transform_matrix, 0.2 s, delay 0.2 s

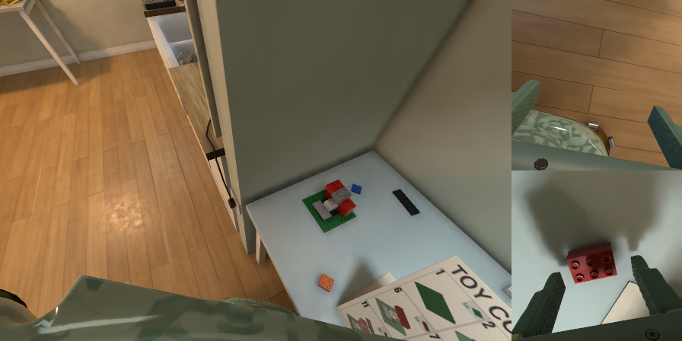R -24 -634 782, 2 9 -100, -95 31 1, 68. L -59 315 513, -20 30 -93, 84 55 0, 110. Base. Camera 139 12 1362, 58 10 -81, 16 -99 0
right matrix: -0.308 -0.951 0.021 -0.024 -0.947 0.308 0.089 -0.634 -0.091 0.008 -0.996 0.782; gripper: 0.068
left matrix: -0.510 0.837 -0.199 -0.059 0.780 0.548 0.304 0.315 0.363 0.000 -0.932 0.513; gripper: 0.110
base: 0.000 0.000 0.000

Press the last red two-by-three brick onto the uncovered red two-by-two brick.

right matrix: -0.304 -0.953 0.021 -0.020 -0.948 0.304 0.090 -0.634 -0.092 0.007 -0.996 0.769
left matrix: -0.510 0.837 -0.199 -0.059 0.780 0.548 0.304 0.315 0.363 -0.001 -0.932 0.513
